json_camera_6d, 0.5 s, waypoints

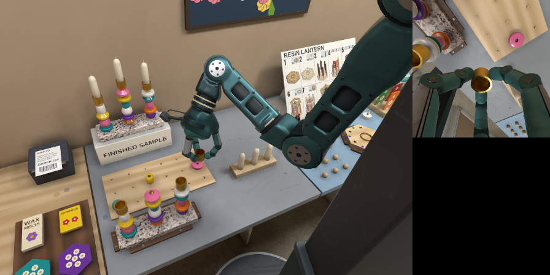R -19 45 751, -2 73 69, 63 -52 57, 26, tips 0 -21 153, 19 11 153, -19 11 153. Base. Camera 730, 3 -73 -68
{"arm": {"position": [-0.019, 0.045, 0.751], "rotation": [-0.774, -0.446, 0.450, 0.633, -0.523, 0.571], "gripper": 0.026, "thumb": [0.000, -0.021, 0.153], "index": [0.019, 0.011, 0.153], "middle": [-0.019, 0.011, 0.153]}, "base": [0.000, 0.000, 0.000]}

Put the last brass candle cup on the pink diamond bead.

{"arm": {"position": [-0.101, 0.071, 0.657], "rotation": [-0.902, -0.312, 0.299, 0.431, -0.612, 0.663], "gripper": 0.011, "thumb": [0.000, -0.016, 0.151], "index": [0.013, 0.007, 0.151], "middle": [-0.011, 0.007, 0.150]}, "base": [0.000, 0.000, 0.000]}
